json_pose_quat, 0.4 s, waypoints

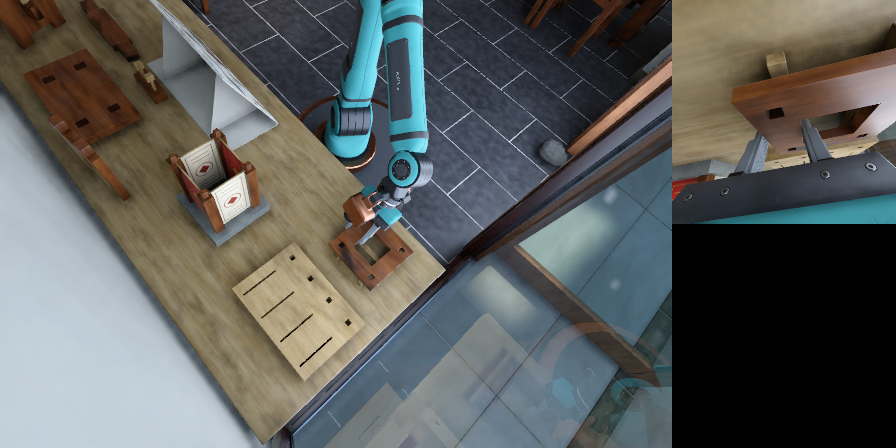R 275 509 29, 54 22 -81, -37 93 0, 44. Camera 561 812 919, -25 -35 -90, -93 34 12
{"arm": {"position": [0.275, 0.509, 0.029], "rotation": [0.302, -0.180, 0.934, 0.058], "gripper": 0.044}}

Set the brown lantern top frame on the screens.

{"arm": {"position": [0.351, 0.452, 0.158], "rotation": [0.302, -0.181, 0.934, 0.059], "gripper": 0.034}}
